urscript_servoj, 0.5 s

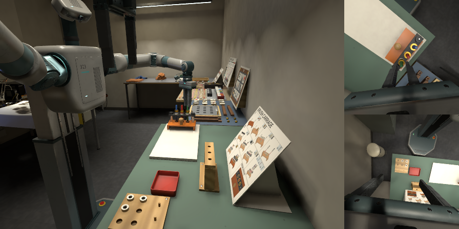R joints 135 58 -101 110 -58 108 -126, 463 -346 512, 0 0 -100, 0 100 0, 128. L joints 96 71 -103 108 90 -83 84, 531 461 185, 0 0 -100, -74 68 0, 28. Torso joints 762. Base. Camera 698 -831 528, -20 93 -30, 98 20 -3
servoj([2.3581, 1.0157, -1.7582, 1.9155, -1.0106, 1.8829, -2.1907]) # right
rq_move(0) # right
servoj([1.6826, 1.2379, -1.8005, 1.8826, 1.5641, -1.4407, 1.4709]) # left
rq_move(199) # left
set_torso([0.762])
set_base([0.000, 0.000, 0.0000])

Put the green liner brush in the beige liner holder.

servoj([1.6330, 1.2317, -1.8110, 1.8738, 1.5313, -1.3886, 1.4735]) # left
set_base([0.000, 0.000, 0.0004])
